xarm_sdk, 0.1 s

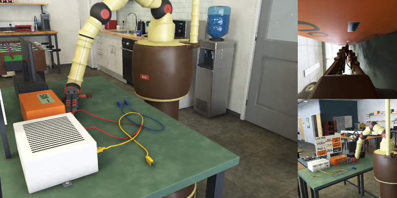R 740 9 46, 65 76 -4, -1 -4 -100, 11. Base. Camera 1374 848 457, -77 -54 -33, -57 82 1
arm.set_servo_cartesian([740.1, 8.5, 46.0, -92.3, -1.0, -40.3])
arm.set_gripper_position(70)
base.move(0.0, 0.0, 0.0)

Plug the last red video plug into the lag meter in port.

arm.set_servo_cartesian([749.6, 4.5, 48.0, -92.4, -1.1, -40.9])
arm.set_gripper_position(0)
base.move(0.2, 0.0, 0.0)
